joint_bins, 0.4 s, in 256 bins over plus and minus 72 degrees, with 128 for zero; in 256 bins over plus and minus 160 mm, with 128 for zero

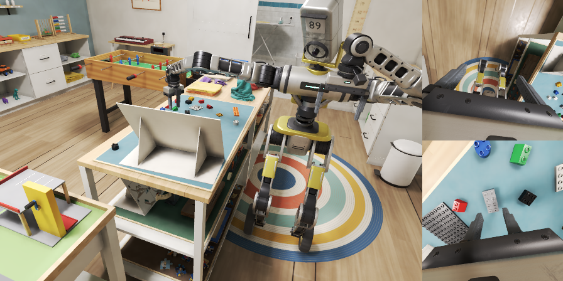R joints 116 59 95 74 69 69 -14, 22 -710 86, 0 1 -100, -91 41 0, 43. L joints 107 21 -70 91 -72 115 -104, 398 67 347, 0 0 -100, 0 -100 0, 110. Torso joints 353. Base. Camera 1272 -70 667, -83 -27 -50, -34 94 5

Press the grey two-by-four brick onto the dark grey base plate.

124 134 138 120 125 123 132 100 128 128 128 128 128 128 128 255 128 128 128 128
